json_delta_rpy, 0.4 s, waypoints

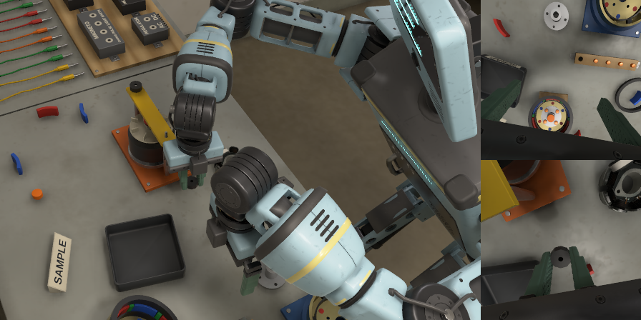R 530 -195 81, 0 -1 -100, -100 5 0, 25. L 564 72 218, 0 0 -100, 0 100 0, 110. Base. Camera 810 479 1029, -32 -56 -76, -91 40 9

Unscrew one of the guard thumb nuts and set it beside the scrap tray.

{"right": {"position": {"x": -2.2, "y": 6.5, "z": -59.7}, "rotation": {"roll": 0.6, "pitch": -0.4, "yaw": -33.0}, "grip": 0.00}, "left": {"position": {"x": 0.0, "y": -0.3, "z": -1.7}, "rotation": {"roll": 0.0, "pitch": 0.1, "yaw": 0.0}}, "base": {"forward": -0.6, "left": -0.2, "turn_left": 0.0}}
